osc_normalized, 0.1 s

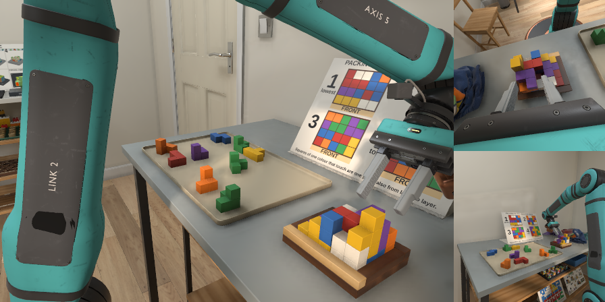R 427 -360 98, -68 15 -72, 25 97 -3, 49. Camera -19 -463 321, 68 64 -35, 68 -73 0

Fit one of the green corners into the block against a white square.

[0.049, 0.150, -0.008, -0.128, -0.080, 0.042, 0.11]
